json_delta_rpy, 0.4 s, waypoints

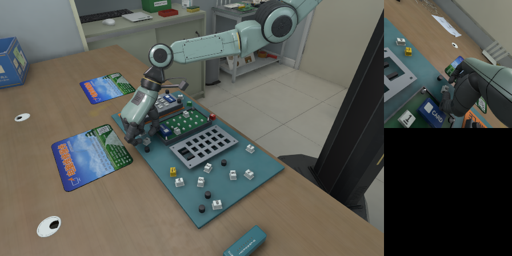R 766 119 25, 0 0 -100, 72 69 0, 15, tips 23 32 129, 23 81 130, 8 52 89, -14 48 79. Base. Camera 656 705 522, -6 -78 -62, -100 9 -2

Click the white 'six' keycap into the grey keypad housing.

{"arm": {"position": {"x": -0.5, "y": 0.1, "z": -3.0}, "rotation": {"roll": 0.0, "pitch": -0.1, "yaw": 0.0}, "thumb": {"thumb_x": -1.0, "thumb_y": 0.3, "thumb_z": -0.1}, "index": {"index_x": 0.2, "index_y": -0.4, "index_z": -0.1}, "middle": {"middle_x": 0.0, "middle_y": 0.3, "middle_z": -0.5}, "ring": {"ring_x": 0.4, "ring_y": 0.2, "ring_z": -0.6}}}
